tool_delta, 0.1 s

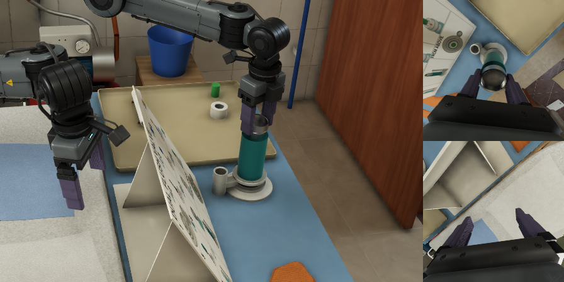R -157 789 969, 13 99 7, -24 10 -97, 94. L 169 850 1286, 0 100 0, 73 0 68, 53. Base. Camera 1030, 5 58 82, 100 -8 0

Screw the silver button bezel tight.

R499500500500500500500 L504498508499500516490 B500500500
